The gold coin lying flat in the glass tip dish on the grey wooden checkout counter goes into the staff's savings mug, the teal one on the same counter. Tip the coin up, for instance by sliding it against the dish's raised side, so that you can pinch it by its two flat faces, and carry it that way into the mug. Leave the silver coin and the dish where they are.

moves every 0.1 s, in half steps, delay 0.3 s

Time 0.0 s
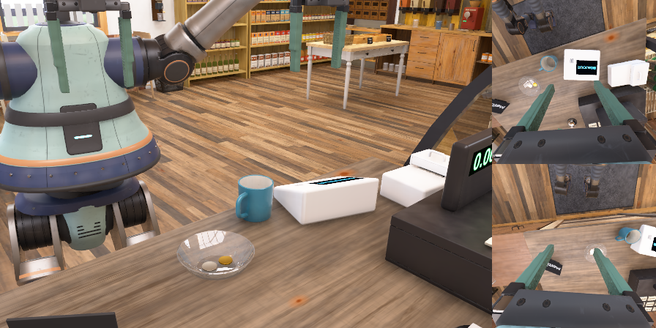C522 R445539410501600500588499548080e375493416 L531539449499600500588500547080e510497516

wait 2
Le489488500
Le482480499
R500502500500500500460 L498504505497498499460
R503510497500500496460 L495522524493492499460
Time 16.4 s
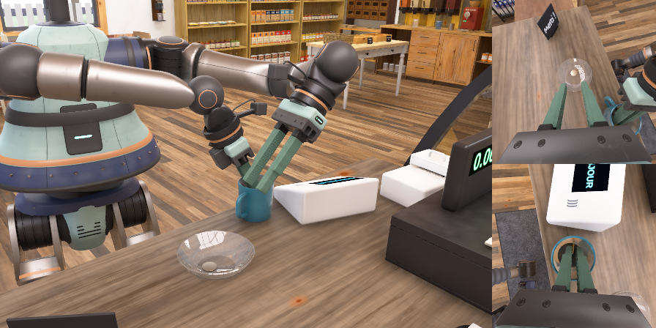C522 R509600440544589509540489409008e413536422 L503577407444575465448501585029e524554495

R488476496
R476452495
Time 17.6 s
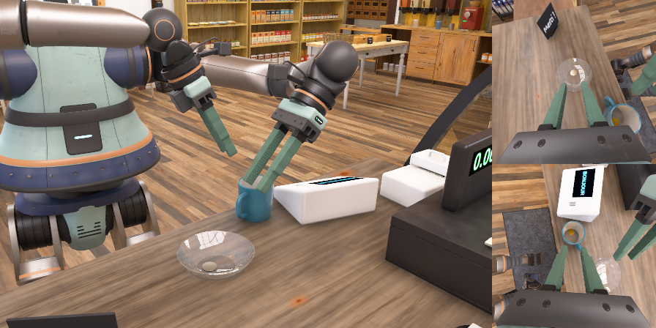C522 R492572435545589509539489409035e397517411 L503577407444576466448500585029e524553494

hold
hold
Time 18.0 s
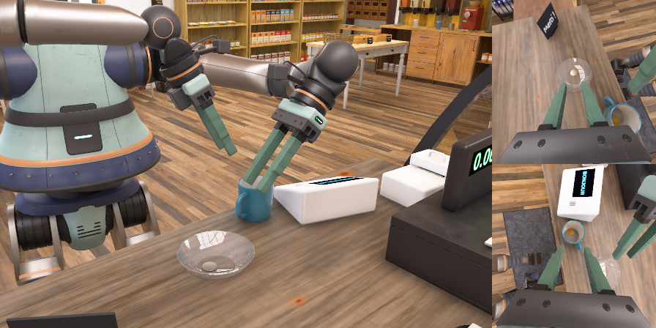C522 R492572435545589509539489409040e397517411 L503577407444576466448500585029e524553494

hold
hold
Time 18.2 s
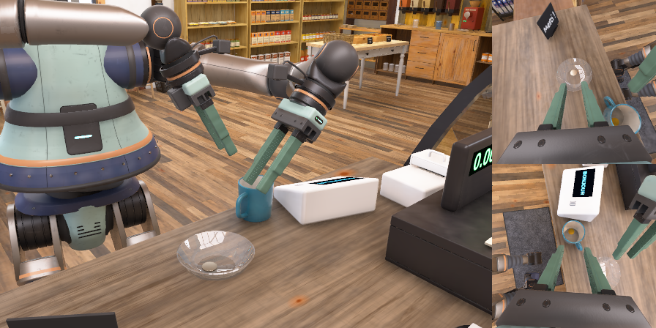C522 R492572435545589509539489409040e397517411 L503577407444576466448500585029e524553494

hold
hold
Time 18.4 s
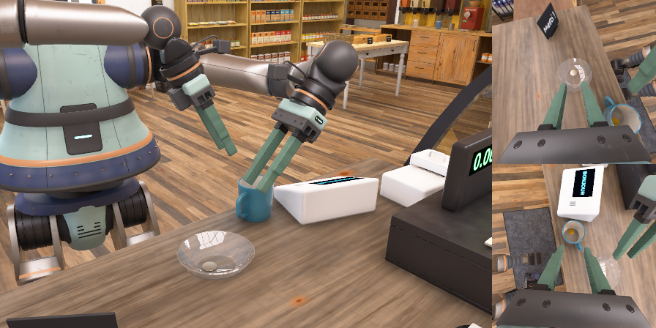C522 R492572435545589509539489409040e397517411 L503577407444576466448500585029e524553494

done
